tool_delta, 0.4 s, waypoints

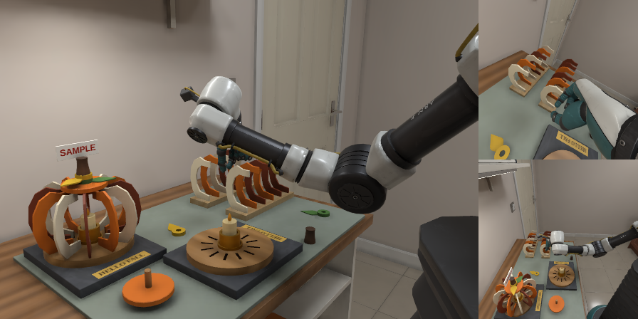R -29 251 897, -20 96 20, 56 -6 83, 1, tips 15 35 123, 16 60 124, 7 43 73, -10 40 65, -21 39 58. Base. Camera 422, 0 25 97, 100 -1 0

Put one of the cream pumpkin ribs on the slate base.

R525564497495489515499t500500500i500499500m500500499r500500499l500500499 B500500500
